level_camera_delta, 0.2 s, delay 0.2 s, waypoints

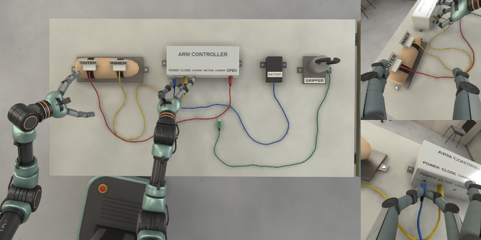R -41 1485 119, 9 62 78, 92 -35 17, 38, tips 0 -3 142, 12 90 137, -12 15 148. L -350 1369 75, 60 73 34, 32 17 -93, 126, tips 0 75 145, 12 -74 147, -12 -74 147. Base. Camera 1538, -1 100 -1, 100 1 0

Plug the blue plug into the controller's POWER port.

R500498510500500500484t500520486i500500500m500467482 L500500500498500500500 B500500500
